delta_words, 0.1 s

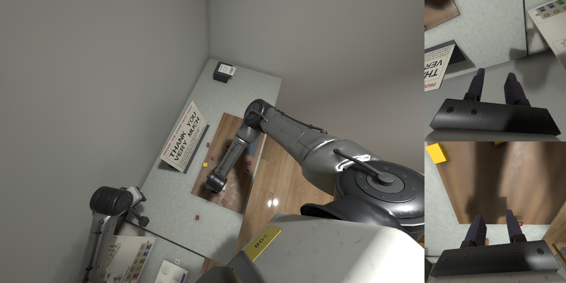R 19 870 89, 0 100 1, 99 0 -17, 40. L -299 668 7, 0 100 0, -77 0 -64, 40. Base. Head -40 69. Camera 965, 0 93 36, 100 0 0

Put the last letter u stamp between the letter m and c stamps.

R left 28 near 52 tipnear 1 ccw 28 tipright 1 L right 0 tipaway 0 B500500500
